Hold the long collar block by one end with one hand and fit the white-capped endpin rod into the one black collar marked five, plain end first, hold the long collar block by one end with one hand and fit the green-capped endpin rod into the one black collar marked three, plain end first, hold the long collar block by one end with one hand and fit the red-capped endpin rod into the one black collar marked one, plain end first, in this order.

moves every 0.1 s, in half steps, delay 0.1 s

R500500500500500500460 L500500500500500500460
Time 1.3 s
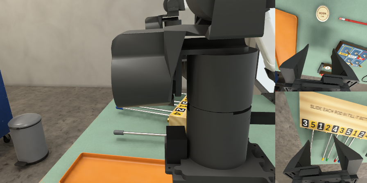C519 R545558446503600499491500400075 L532560298503600500491500400075

R500500502500502502460 L500498508500502502460
R499502506500504502460 L501496522503508503460
R500502508501506504473 L504494542506516507473
R498504511503508505500 L507490564509522510500
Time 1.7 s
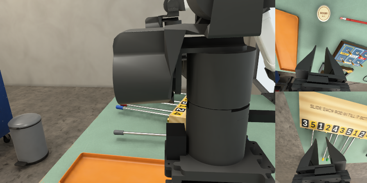C519 R545559446503600499489500401020 L532560300501600501488501401023

R497506513503510505500 L511488578509528512500
R495508514502510508500 L510486586512530514500
R493508514502512508500 L509488590512532514500
R493508514504512509500 L509486590512532514500
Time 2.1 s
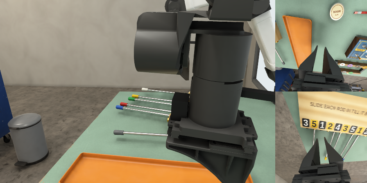C519 R545560448500600500485500401020 L533559313496600507473505404022

R493510514504514509500 L507486591512534514500
R495510514502514510500 L507482591512534516500
R494510516502514510500 L504486594512534516500
R494510516504512507500 L504492594512532516500
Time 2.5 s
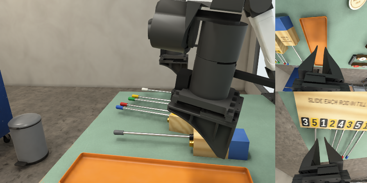C519 R543563451494600502476501403020 L535557332489598516450509414022

R493510514504512507500 L506496593512532514500
R495510514502512510500 L506498595512534514500
R495510514502514510500 L506500595512534514500
R494510516504514509500 L508504593512532514500
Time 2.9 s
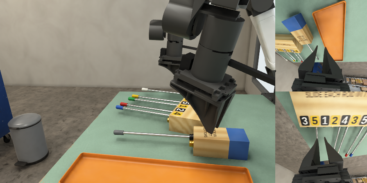C519 R542565453489599505469501405020 L536556349485595526433509427022

R491510514504512507500 L508506593512532514500
R493510514502512508500 L508508593512534514500
R494508516502512510500 L508508593512534514500
R496508515504514509500 L510510594510534514500
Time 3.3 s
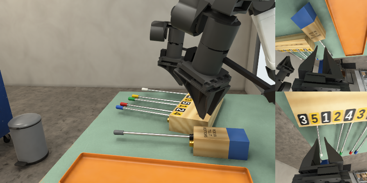C519 R541567455485599507461501408020 L538557366483592536418507443022

R495508514504512507500 L512512594510532514500
R495508514502512508500 L512514592511532512500
R495506512501510506500 L511516582511528510500
R498504509503508505500 L509514570509524510500
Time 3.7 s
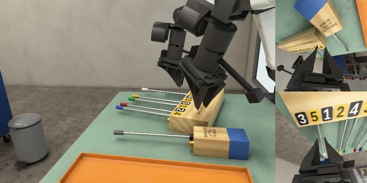C519 R540569458481598510455500411020 L540559382484588545408503461022

R498502507 L506512552506520509500
R500502508501504504500 L503506538505514505500
L501504522
hold
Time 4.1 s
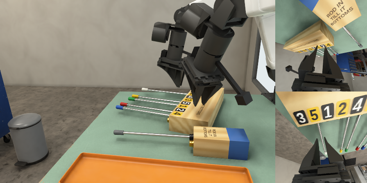C519 R539570459479597511452500412020 L541561391485585550404501471022

R500500502
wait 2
R500500500 L503504505502500501500
R500504498503502503500 L507508504504496501500
R501510498503500505500 L513518501509492502500
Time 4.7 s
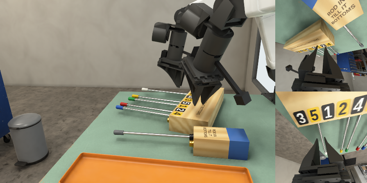C519 R539570459479597511453500412020 L541561391485585551404500471022

R503518495503500505500 L515524501513488501500
R503522495504500507500 L513526501513488503500
R501522498504500509500 L509526504513490503500
R500522500504500509500 L507526502509492502500
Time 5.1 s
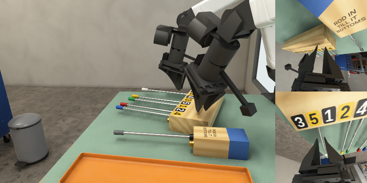C519 R539573458477596513452500412020 L543566391481582555406502465022

R500522500504502509500 L504524501
R498522499506502509500 L510534489495498495500
R500520498506500509500 L524556470483498490500
R498516500504500509500 L539584447471498480500
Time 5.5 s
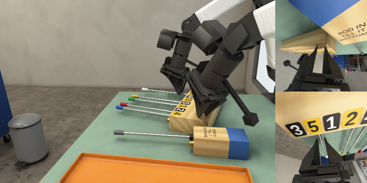C519 R539578458471595516452500412020 L544570392479579557407503462022

R500512500 L554610423461498474500
L560620416456498471500
L560620416456498470500
L560620416
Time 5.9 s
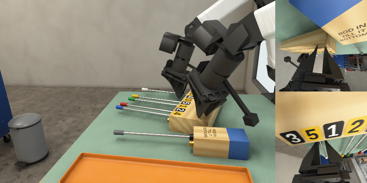C519 R539581458468593517452500412020 L544571392478580557408502462022

hold
R500498502502500501480
hold
hold
hold
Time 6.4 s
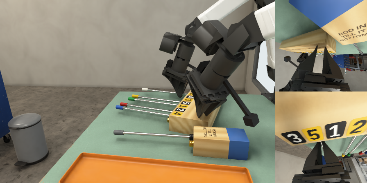C519 R540581458468593518452501412008 L544571392478579557408502462022

R497498497
R485494506499502506500
R465488519500502510500
R444484526503500514500
R430482533503502514500
R423480537504502516500
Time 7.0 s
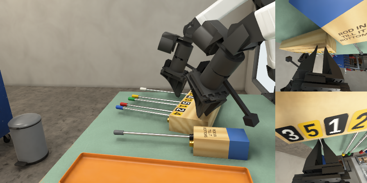C519 R538581460467593518452500412007 L544571392478579557408502462022

R417480541
R418478542
R418478542
R430484535502500510500
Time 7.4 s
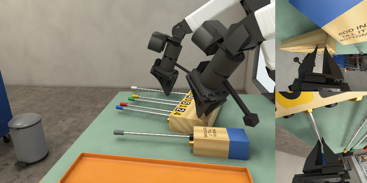C519 R527581466466592518451499413007 L544571392478579557408502462022

R447492527500500502500
R462496522499500496500
R471500517
R476496512500498498500
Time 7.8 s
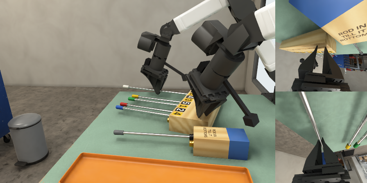C519 R518581470467593518451500413007 L544571392478579557408502462022

R480494509
hold
R489494505
R493494504
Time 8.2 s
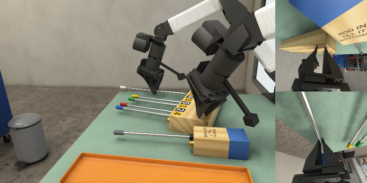C519 R515581472469593518452500412007 L544571392478579557408502462022

R493494504499500504500
hold
hold
R494486501
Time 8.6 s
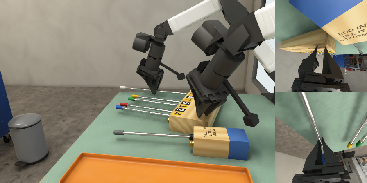C519 R515581472469593517452500412007 L544571392478579557408502462022

R494470501501500504500
R490452494499500506500
R483436481
R469440458496500509500
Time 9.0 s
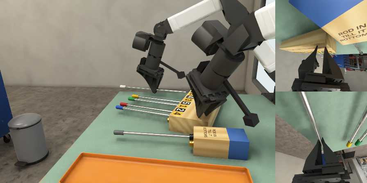C519 R515579471469594517452500412007 L544571392478579557408502462022

R455460435490498511500
R447480418488498511500
R448490412486500512500
R450494411486500512500
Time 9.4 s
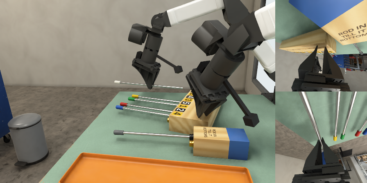C519 R509572461465593512453493412007 L544571392478579557408502462022

R450492413486500512500
R448498420488500511500
R448506428489500513500
R461520448
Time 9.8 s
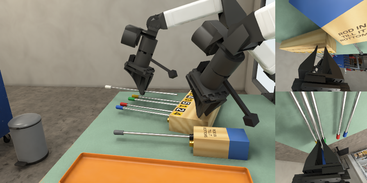C519 R501572445461592504453484413007 L544571392478579557408502462022

R478532470496500507500
R490528484497500505500
R496514491497500505500
R497500497499500506500
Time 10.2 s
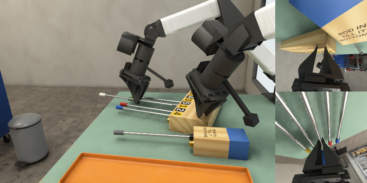C519 R497578438458591501454480414007 L544571392478579557408502462022

R499494496
R501488496
R499480494499502506500
hold
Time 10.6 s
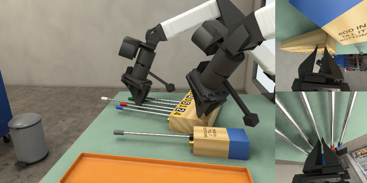C519 R499581438459591501453480414007 L544571392478579557408502462022

R491478496
hold
hold
R491480496
R492478494
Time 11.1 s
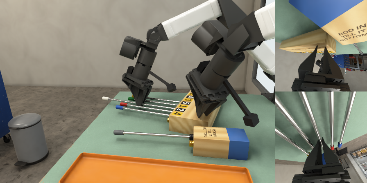C519 R499581437459591501453480414007 L544571392478579557408502462022

R492478494502498508500
R494480493
R495482495
R499484496
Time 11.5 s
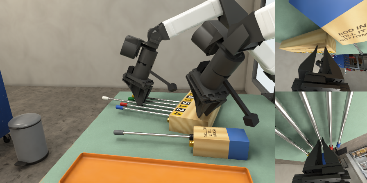C519 R500580436458591501454480414007 L544571392478579557408502462022

R503484495499502506500
R517488486498500500500
R536496477497498495500
R548502470495496489500
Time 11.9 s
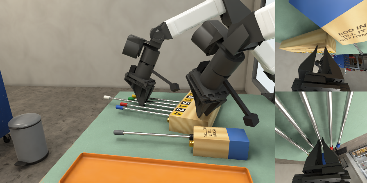C519 R502580435458591501454480414007 L544571392478579557408502462022

R552500469495496489500
R545500473
hold
R521500487496498493500
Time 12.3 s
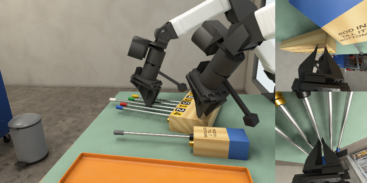C519 R508581432461592500454480414007 L544571392478579557408502462022

hold
hold
R536500479500498490500
R555502470503496489500
R568504465507496486500
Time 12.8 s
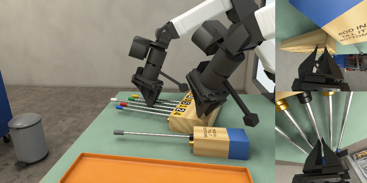C519 R510581431462592501453482413007 L544571392478579557408502462022

R573504468510496483500
R567502471513498485500
R565502472515498484500
R558500476513498487500
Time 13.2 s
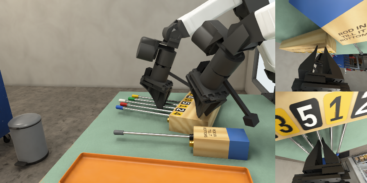C519 R519581427466594509453491412007 L544571392478579557408502462022

R549500482509498487500
R539500484506498490500
R534500488504498491500
R537502485502496489500
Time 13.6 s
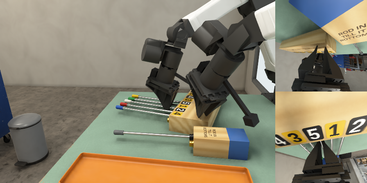C519 R523580425468593516452499412007 L544571392478579557408502462022

R543504481499494486500
R543504481
R543504481
hold
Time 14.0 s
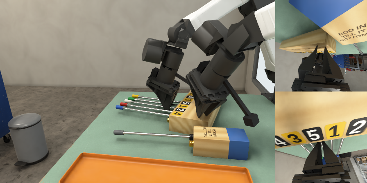C519 R523581425467593517452499412007 L544571392478579557408502462022

hold
R522500490498498492500
R503496497500500500513
R501496498500500502500
R501494496
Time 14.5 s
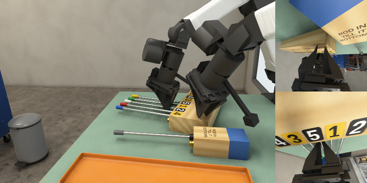C519 R523581425466592518452499412019 L544571392478579557408502462022

R503496495
R501494496
R498486500
R493474506500500498500
R486458510
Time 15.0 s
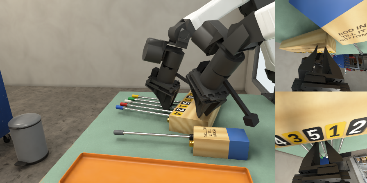C519 R523580426467593518452500412020 L544571392478579557408502462022

R481450515498500499500
R491458523
R503472528500500498500
R509490527
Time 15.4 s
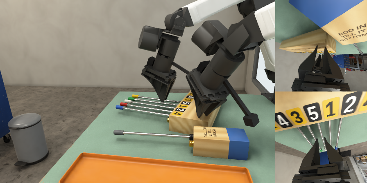C519 R520571429467593517452499412020 L544571392478579557408502462022

R505496521500500502500
R511510518
R518524516
R520536507
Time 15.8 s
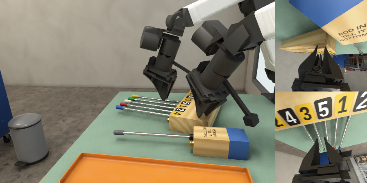C519 R522573433467593518452499413020 L544571392478579557408502462022

R517538496500498502500
R511532493
R509520494
R505508495
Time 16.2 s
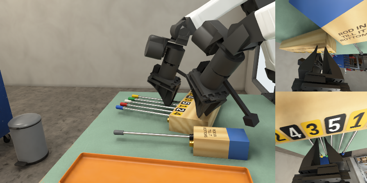C519 R525579433467593518452500412020 L544571392478579557408502462022

hold
hold
hold
R500496498500500500480
hold
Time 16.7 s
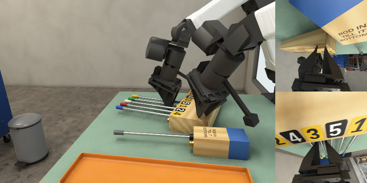C519 R526581432467593517452499412020 L544571392478579557408502462022

hold
R498496499500500502500
R486494503501500504500
R466488512500502510500
R445484519501502514500
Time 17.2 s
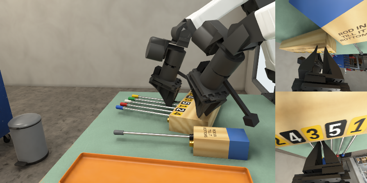C519 R525581433467593517452499412007 L544571392478579557408502462022

R430482527500502516500
R421480531498502519500
R417480532496502519500
R417480532496502517500
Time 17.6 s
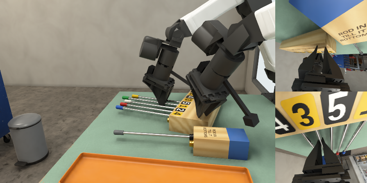C519 R518581437464592517452498412007 L544571392478579557408502462022

R416480535496502517500
R427484530493502514500
R444490522491500506500
R458496514492498500500
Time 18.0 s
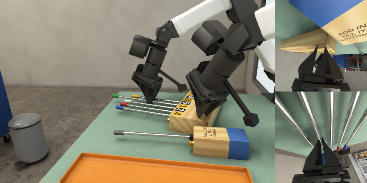C519 R508580442461591514452493413007 L544571392478579557408502462022

R466496512492498500500
R472490511
R476488510
R481490507
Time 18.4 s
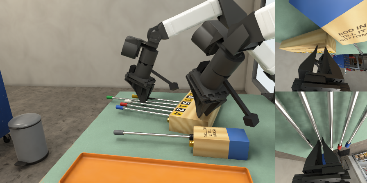C519 R503581444463592509453490413007 L544571392478579557408502462022

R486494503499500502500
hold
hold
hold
